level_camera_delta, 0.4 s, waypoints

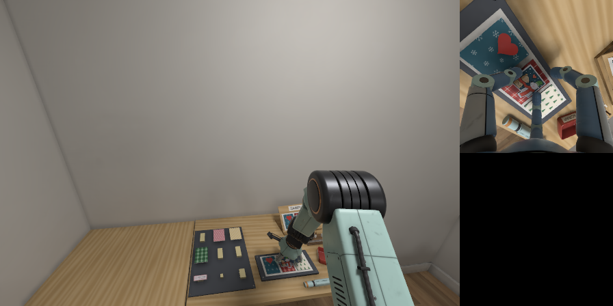R 255 709 540, -2 95 31, 85 -15 50, 53, tips 0 -35 146, 30 17 147, -29 18 146. Base. Camera 739, 0 34 94, 100 0 0

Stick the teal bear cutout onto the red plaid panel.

R502494500500500499505t500499500i501501500m496500500 B500500500
